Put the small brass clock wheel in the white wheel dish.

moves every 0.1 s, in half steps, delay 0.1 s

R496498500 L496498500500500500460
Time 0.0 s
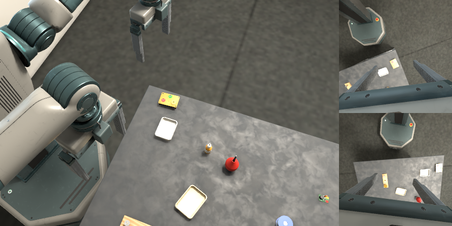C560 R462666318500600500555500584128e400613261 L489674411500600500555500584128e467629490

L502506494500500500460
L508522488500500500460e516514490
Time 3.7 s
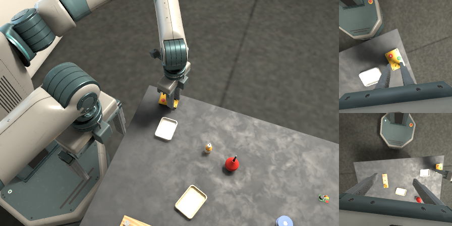C560 R462666318500600500555500584128e400612261 L506731394500600500555500584031e485647475

hold
L498498500500500500496
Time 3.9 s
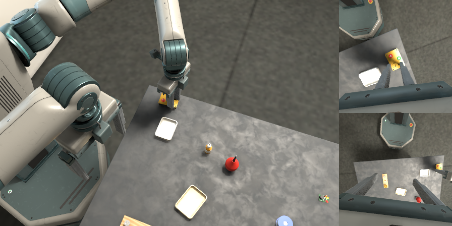C560 R462666318500600500555500584128e400612261 L506731394500600500555500584031e485647475

hold
L498498500500500500496
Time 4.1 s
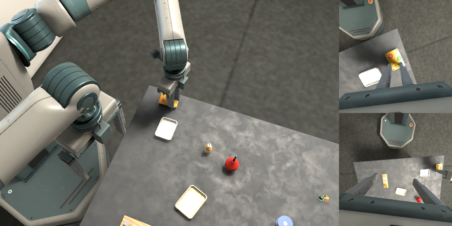C560 R462666318500600500555500584128e400612261 L506731394500600500555500584027e485647475

hold
L496498498500500500496
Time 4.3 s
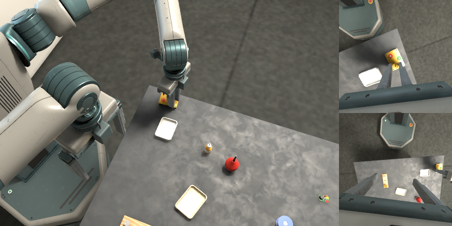C560 R462666318500600500555500584128e400612261 L506731394500600500555500584023e485647475

hold
L496496498500500500496
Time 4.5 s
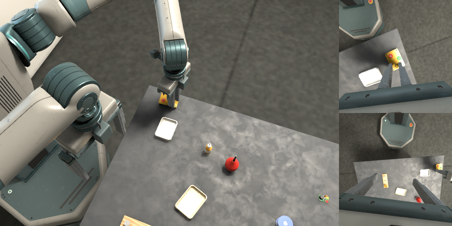C560 R462666318500600500555500584128e400612261 L506731394500600500555500584021e485647475

L498496500
hold
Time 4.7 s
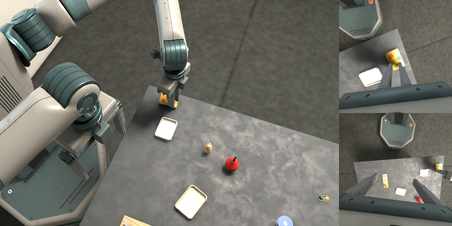C560 R462666318500600500555500584128e400612261 L506731394500600500555500584021e485647475

L498498500
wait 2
L498494500
L498490500
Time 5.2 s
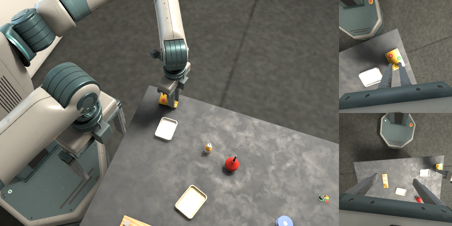C560 R462666318500600500555500584128e400612261 L506731394500600500555500584021e485647475

L498482500
L498476498
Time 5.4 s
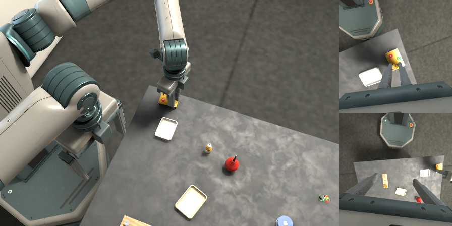C560 R462666318500600500555500584128e400612261 L506730394500600500555500584021e485647475

L496466494500498498500
L494460486500494500500e502476486
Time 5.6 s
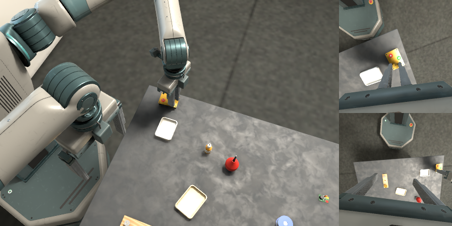C560 R462666318500600500555500584128e400612261 L506728394500600500555500584021e484646476

L488458466500490500500
L482458444502488500500
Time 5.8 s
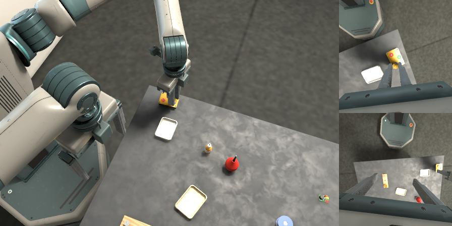C560 R462666318500600500555500584128e400612261 L506726394501600500554500584021e484645475

L476468420502488500500
L472476406500488500500
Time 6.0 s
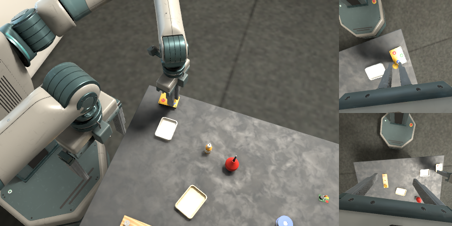C560 R462666318500600500555500584128e400613261 L505723390500600500551500586021e486642472

L472488404500488500500
L472494412498486500500e526474410
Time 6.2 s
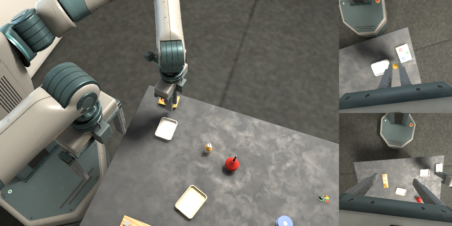C560 R462666318500600500555500584128e400613261 L502720381500600501547499588021e490638461

L478496428498488500500e518474426
L482496444498490500500e514484442
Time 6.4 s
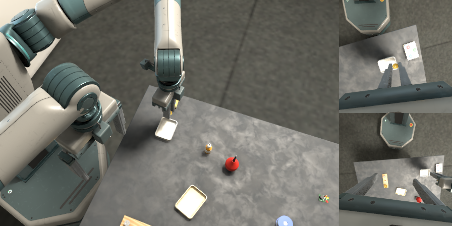C560 R462666318500600500555500584128e400613261 L501720375500600501545499589021e491637458

L488496466e508492464
hold
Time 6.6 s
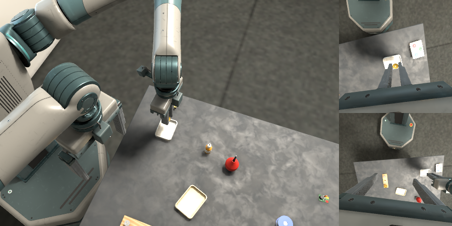C560 R462666318500600500555500584128e400613261 L500720370500600501542499591021e492635453

hold
hold
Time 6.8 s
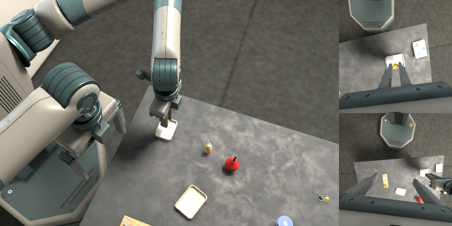C560 R462666318500600500555500584128e400613261 L499720368500600500541500591021e492635451

hold
L498522500
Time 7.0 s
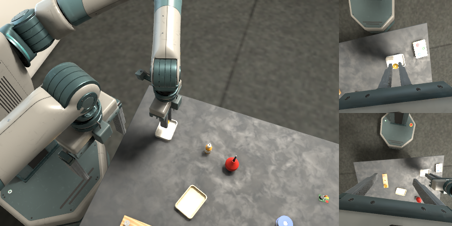C560 R462666318500600500555500584128e400613261 L499720368500600500541500591021e492634451

L496546500
L496562500
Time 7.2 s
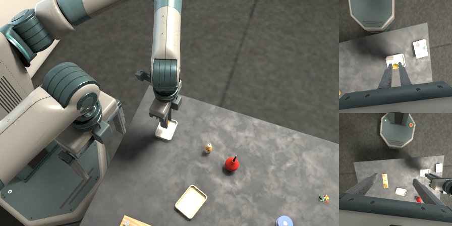C560 R462666318500600500555500584128e400613261 L499721368500600500541500591021e492635451

L496562500
L498550500
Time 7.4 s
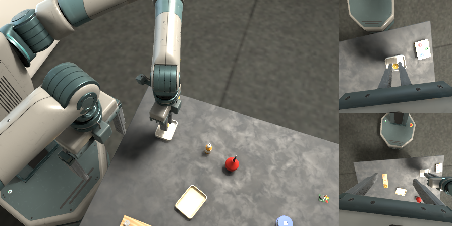C560 R462666318500600500555500584128e400613261 L499727368500600500541500591021e493637450

L498536500
L498522500
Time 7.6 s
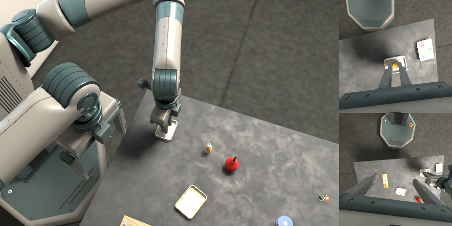C560 R462666318500600500555500584128e400613261 L499732368500600500541500591021e495640449

L498512500
L498506500
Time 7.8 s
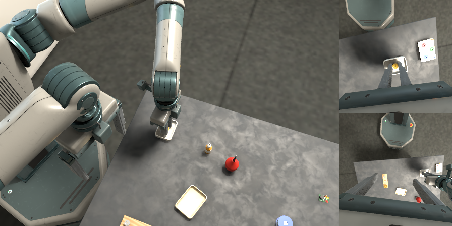C560 R462666318500600500555500584128e400613261 L499733368500600500541500591021e495641449

hold
hold
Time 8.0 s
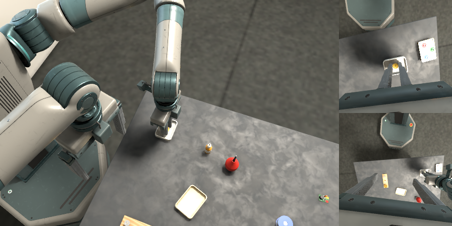C560 R462666318500600500555500584128e400613261 L499734368500600500541500591021e495641449

hold
L496498500500498500510
L496498500500498500507
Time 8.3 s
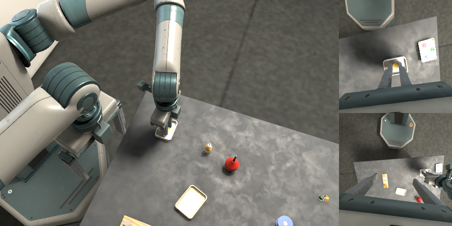C560 R462666318500600500555500584128e400613261 L499734368500600500541500591021e495641449

hold
hold
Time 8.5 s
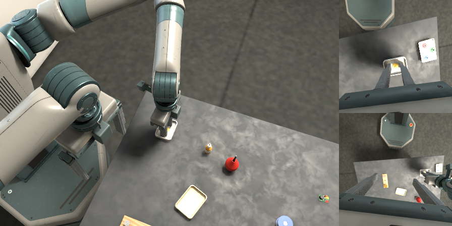C560 R462666318500600500555500584128e400613261 L499734368500600500540500591028e495642449

L498496498
L498486498
L498470498e496482500
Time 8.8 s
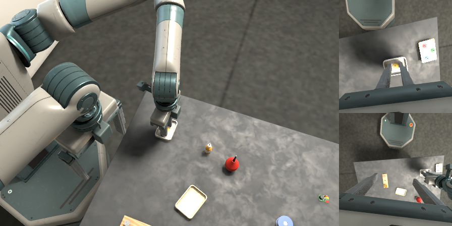C560 R462666318500600500555500584128e400613261 L499734368500600500540500592028e495642449

L498444500e492472504
L498420500e488462506
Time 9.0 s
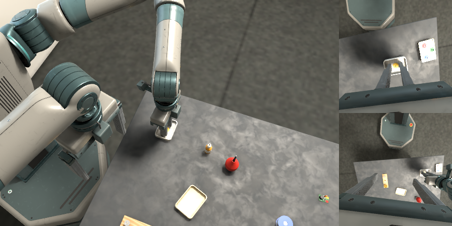C560 R462666318500600500555500584128e400613261 L499732368500600500540500592028e494639450

L498400500e486458508
L498392500e484456508
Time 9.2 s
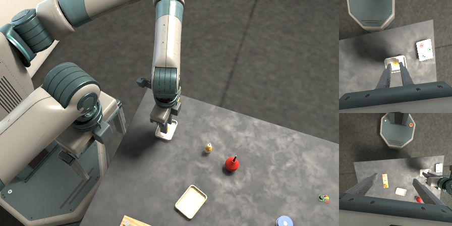C560 R462666318500600500555500584128e400613261 L499727368500600500540500592028e494638450

L498404500e486462504
L498424500e488470502
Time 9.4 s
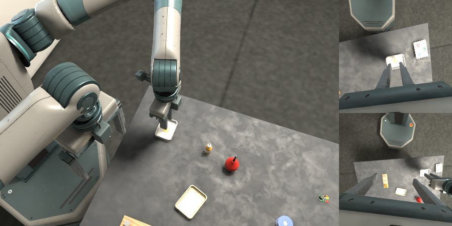C560 R462666318500600500555500584128e400612261 L499717368500600500540500592028e491632452

L496452500
hold
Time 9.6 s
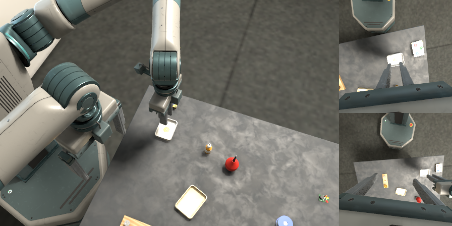C560 R462666318500600500555500584128e400613261 L499712368500600500540500592028e491631452

hold
hold
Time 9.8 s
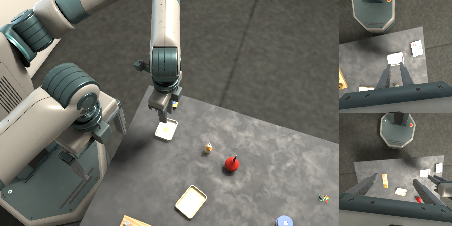C560 R462666318500600500555500584128e400613261 L499709368500600500540500592028e490630452

hold
hold
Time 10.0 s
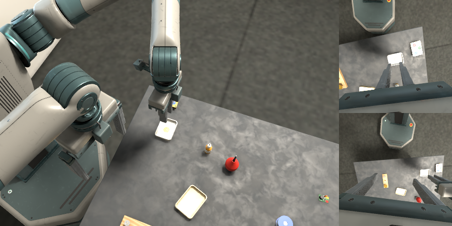C560 R462666318500600500555500584128e400613261 L499709368500600500540500592028e490630452

hold
hold
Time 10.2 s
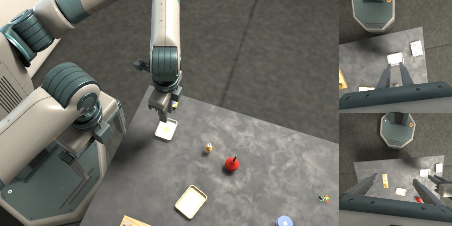C560 R462666318500600500555500584128e400613261 L499709368500600500540500592028e490630452

hold
hold
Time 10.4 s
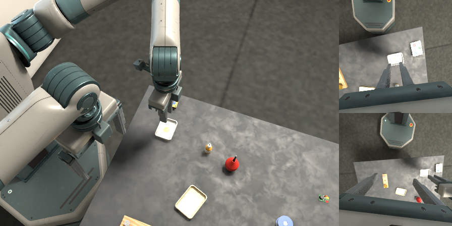C560 R462666318500600500555500584128e400613261 L499709368500600500540500592028e490630452

hold
hold
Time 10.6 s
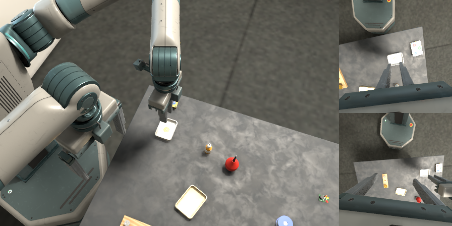C560 R462666318500600500555500584128e400613261 L499709368500600500540500592028e490630452

hold
hold
L498498500
done
